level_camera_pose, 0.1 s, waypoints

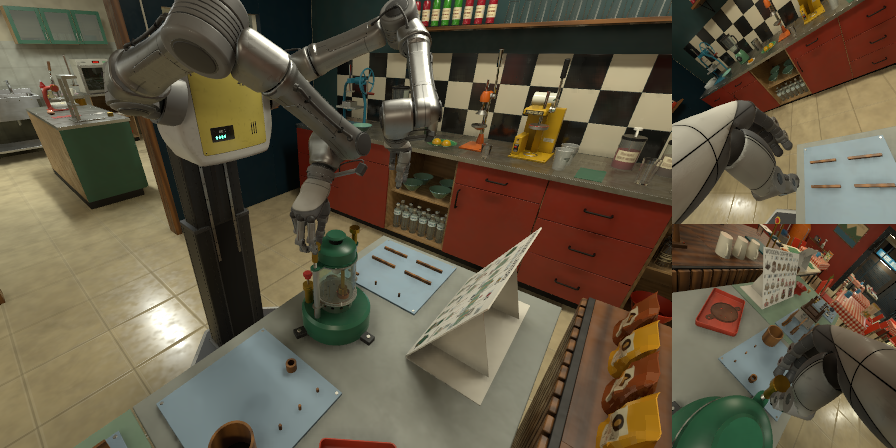R -50 399 627, 0 100 0, -45 0 -89, 20, tips 16 33 134, 26 68 135, 7 69 135, -11 47 60. L 193 347 899, 0 100 0, -29 0 -96, 33, tips 14 -26 134, 25 -75 136, 7 -75 135, -11 -44 72. Base. Camera 700, 0 48 88, 100 0 0
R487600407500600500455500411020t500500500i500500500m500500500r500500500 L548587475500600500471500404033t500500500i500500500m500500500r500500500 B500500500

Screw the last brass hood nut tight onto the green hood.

R487600407500600500455500411005t501516496i498491497m500492497 Lm500501500
